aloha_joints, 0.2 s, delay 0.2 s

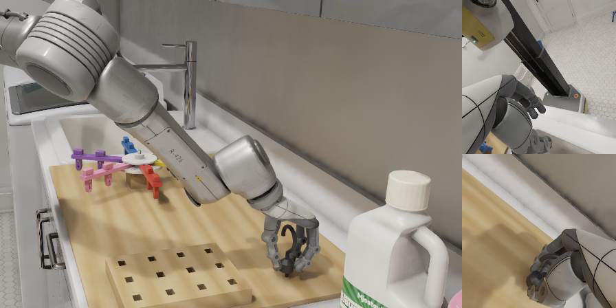R joints 64 79 -104 91 42 -18 70, 663 -524 43, -1 -1 -100, 100 -2 -1, 19, tips 15 31 134, 26 66 136, 6 67 136, -11 61 132. L joints 84 92 -98 102 135 -87 -121, 445 485 186, 0 0 -100, 73 69 0, 38, tips 14 -23 134, 26 -77 136, 7 -77 136, -11 -43 71. Torso joints 888. Base. Camera 146 -1330 541, 42 86 -30, 90 -42 4
[1.471, 1.604, -1.719, 1.772, 2.361, -1.517, -2.118, 0.36, 0.014, -0.023, 0.134, 0.026, -0.077, 0.136, 0.007, -0.077, 0.136, -0.011, -0.043, 0.071, 1.114, 1.387, -1.807, 1.587, 0.732, -0.318, 1.222, 0.19, 0.015, 0.031, 0.134, 0.026, 0.066, 0.136, 0.006, 0.067, 0.136, -0.011, 0.061, 0.132, 0.888, 0.000, 0.000, 0.000]

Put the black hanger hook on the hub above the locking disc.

[1.469, 1.602, -1.719, 1.771, 2.361, -1.515, -2.119, 0.36, 0.014, -0.023, 0.134, 0.026, -0.077, 0.136, 0.007, -0.077, 0.135, -0.011, -0.043, 0.071, 1.494, 1.349, -2.193, 1.709, 1.150, -0.186, 0.598, 0.05, 0.016, 0.048, 0.129, 0.024, 0.055, 0.132, 0.006, 0.061, 0.133, -0.011, 0.061, 0.132, 0.888, 0.000, 0.000, 0.000]
